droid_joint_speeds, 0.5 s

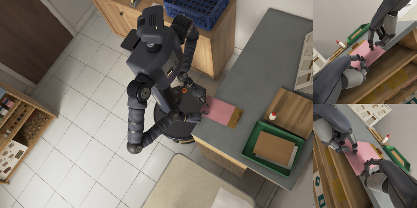R joints 19 55 -85 125 -21 -42 67, 304 -101 798, 15 13 -98, 77 61 20, 0, tips 33 78 94, 29 110 121, 5 40 64, -10 37 58, -22 38 55. L joints -11 27 -70 119 -53 -68 75, 261 22 793, 28 -6 -96, -95 15 -29, 0, tips 33 -78 95, 29 -110 121, 5 -40 64, -10 -38 59, -22 -38 55. Torso joints 771. Base. Camera 717 -478 2454, -40 18 -90, 81 53 -25

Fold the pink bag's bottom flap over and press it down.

[-0.01, 0.00, 0.00, 0.00, -0.01, 0.00, 0.00, 1.00, 0.000, 0.000, 0.000, -0.002, 0.000, 0.000, 0.000, 0.000, 0.000, 0.000, 0.000, 0.000, 0.000, 0.000, 0.000, 0.02, -0.03, 0.03, 0.19, 0.10, -0.13, -0.21, 1.00, 0.000, 0.000, 0.000, 0.000, 0.007, 0.000, 0.000, 0.000, 0.000, 0.000, 0.000, 0.000, 0.000, 0.000, 0.000, 0.000, 0.000, 0.000, 0.000]
